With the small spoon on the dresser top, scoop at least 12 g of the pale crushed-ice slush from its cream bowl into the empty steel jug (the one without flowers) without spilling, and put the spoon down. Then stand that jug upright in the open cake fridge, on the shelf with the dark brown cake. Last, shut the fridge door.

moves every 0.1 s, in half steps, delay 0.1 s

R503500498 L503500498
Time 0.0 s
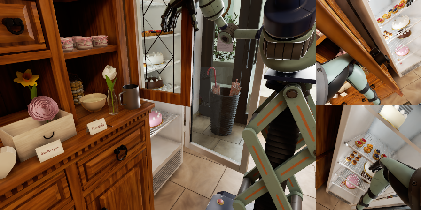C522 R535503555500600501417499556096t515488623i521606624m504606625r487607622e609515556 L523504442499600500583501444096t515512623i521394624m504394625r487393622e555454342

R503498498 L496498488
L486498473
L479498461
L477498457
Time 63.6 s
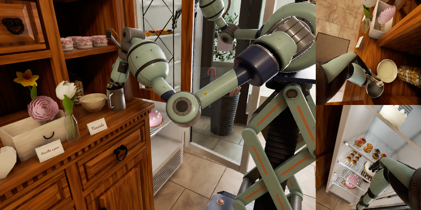C522 R536503555500600501417499556096t515488623i521606624m504606625r487607622e610515556 L453552447459550576515421560000t517460624i518445625m507455563r490457555e522557377

L474502491518480477500
L471502491517480476500
L470502492517480476500
L471504491514480475500
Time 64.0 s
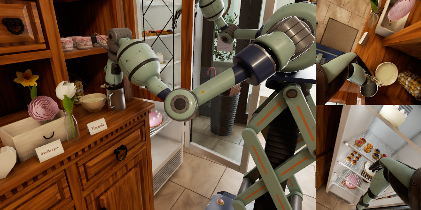C522 R536503555500600501417499556096t515488623i521606624m504606625r487607622e610515556 L446552445457547577491413548000t517460624i518445625m507455563r490457555e521556382

L471510487511480475500
L468518483504478475500
L470526485497480475500
L477534492491484477500
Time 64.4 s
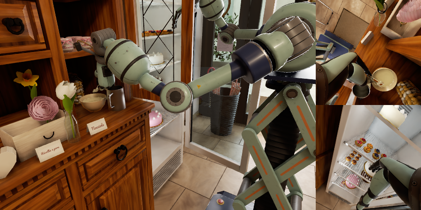C522 R536503555500600501417499556096t515488623i521606624m504606625r487607622e610515556 L438556443455551573467414540000t517460624i518445625m507455563r490457555e518552388

L487542502486490483500
L491546511485496489500
L492544516490500493500
L494538516495500496500
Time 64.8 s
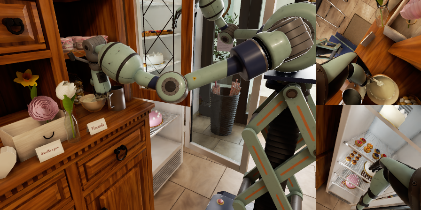C522 R536503555500600501417499556096t515488623i521606624m504606625r487607622e610515556 L434566444458563565455423546000t517460624i518445625m507455563r490457555e515546394

L499524508
L504510502502500503500
L506502498511500509500
L507500493522500514500
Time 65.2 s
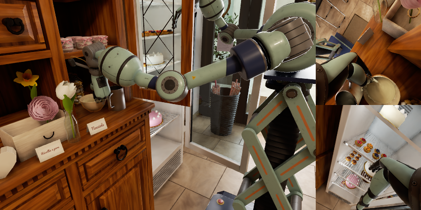C522 R536503555500600501417499556096t515488623i521606624m504606625r487607622e610515556 L433571446458563565455423546000t517460624i518445625m507455563r490457555e515546397

L509498491528500519500
L509498491530500521500e522542472
L509498491532500521500
L507496493532500521500
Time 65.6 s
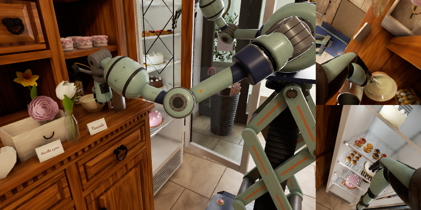C522 R536503555500600501417499556096t515488623i521606624m504606625r487607622e610515556 L433570445450542576467410529000t517460624i518445625m507455563r490457555e520556389

L509494491531500520500
L510490490531500520500
L515482490526500519500
L519474492519500513500
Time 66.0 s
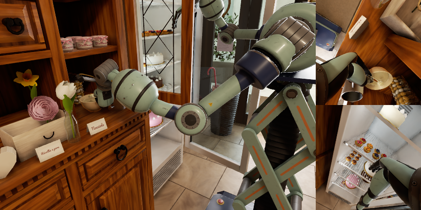C522 R536503555500600501417499556096t515488623i521606624m504606625r487607622e610515556 L434568443446516582481402507000t517460624i518445625m507455563r490457555e528567383

L522470497512502506500
L524472500
L514480500
L506492498
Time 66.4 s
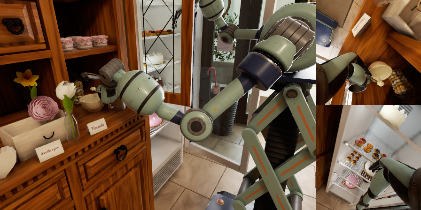C522 R536503555500600501417499556096t515488623i521606624m504606625r487607622e610515556 L438562443446508584486401500000t517460624i518445625m507455563r490457555e532571380

hold
hold
hold
hold
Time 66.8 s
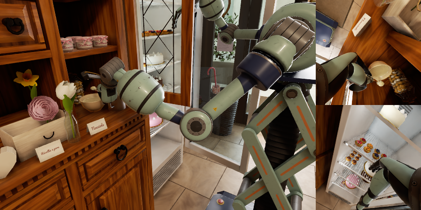C522 R536503555500600501417499556096t515488623i521606624m504606625r487607622e610515556 L438561443446508584486401500000t517460624i518445625m507455563r490457555e532571380

hold
L510498500
L518496502
L530496503
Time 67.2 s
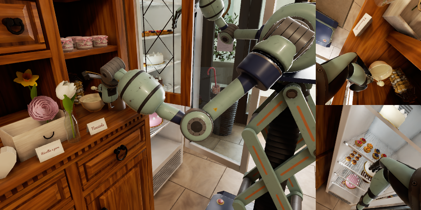C522 R536503555500600501417499556096t515488623i521606624m504606625r487607622e610515556 L439561443446508584485401500000t517460624i518445625m507455563r490457555e532571380

L538496505501504502500
L545496505501512502500
L548496502500516500500
L548496502499516498500
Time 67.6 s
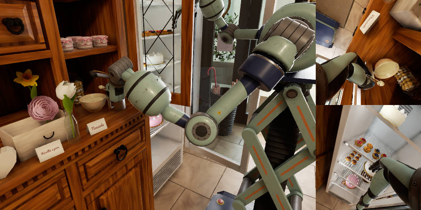C522 R536503555500600501417499556096t515488623i521606624m504606625r487607622e610515556 L448561445451508587486401501000t517460624i518445625m507455563r490457555e535574379

L547498503499512498500
L537498503499508498500
L527498503
hold
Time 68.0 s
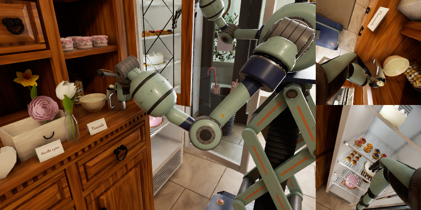C522 R536503555500600501417499556096t515488623i521606624m504606625r487607622e610515556 L457561446457509590485401503000t517460624i518445625m507455563r490457555e538576377

hold
L503498498
hold
hold
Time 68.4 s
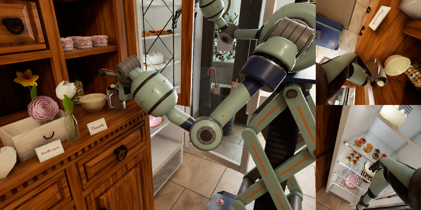C522 R536503555500600501417499556096t515488623i521606624m504606625r487607622e610515556 L457561446457509590485401503000t517460624i518445625m507455563r490457555e538577377

hold
hold
L502492499490500503500
L502484499478502503500
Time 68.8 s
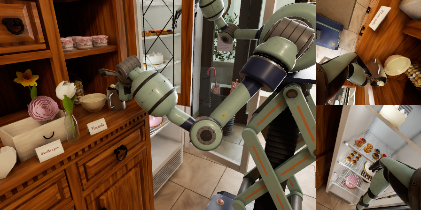C522 R536503555500600501417499556096t515488623i521606624m504606625r487607622e610515556 L458561446457510590485401504000t517460624i518445625m507455563r490457555e538577377

L500478500471504504500
L501478502468506503500
L501474502466506504500
L502474503465504506500
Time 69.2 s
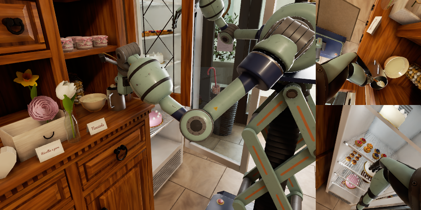C522 R536503555500600501417499556096t515488623i521606624m504606625r487607622e610515556 L457557447460529587489404527000t517460624i518445625m507455563r490457555e531570376

L502476506465504506500e457446523
L503476508466506507500
L502478506469508508500
L502484506471510511500
